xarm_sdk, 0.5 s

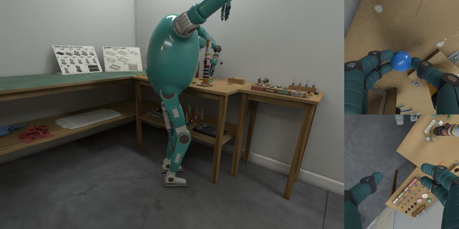R 282 -103 1259, 0 -1 -100, 11 99 -1, 60, tips 0 -39 145, 12 38 147, -12 38 147. L 400 479 827, -13 4 -99, -16 -99 -1, 25, tips 0 22 145, 12 -20 146, -12 -21 147. Base. Camera -188 -1475 1074, 10 94 -32, 99 -10 3
right.set_servo_cartesian([282.0, -102.8, 1259.3, -179.6, -0.2, 173.4])
right.set_gripper_position(401)
right.move_thumb(0.0, -38.9, 145.3)
right.move_index(11.5, 37.6, 146.6)
right.move_middle(-11.5, 37.8, 146.8)
left.set_servo_cartesian([400.3, 479.3, 827.5, -179.2, 8.0, -9.0])
left.set_gripper_position(168)
left.move_thumb(0.0, 21.8, 145.1)
left.move_index(11.5, -19.6, 145.9)
left.move_middle(-11.5, -20.8, 146.8)
base.move(0.0, 0.0, 0.0)

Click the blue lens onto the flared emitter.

right.set_servo_cartesian([282.2, -102.6, 1258.7, -179.6, -0.3, 173.4])
right.set_gripper_position(406)
right.move_thumb(0.0, -39.3, 145.3)
right.move_index(11.5, 38.0, 146.6)
right.move_middle(-11.5, 38.2, 146.8)
left.set_servo_cartesian([401.1, 473.5, 950.9, -179.2, 6.1, 2.1])
left.set_gripper_position(64)
left.move_thumb(0.0, 1.3, 136.6)
left.move_index(11.5, -5.1, 140.9)
left.move_middle(-11.5, -2.2, 140.3)
base.move(-0.1, 0.0, 0.0)
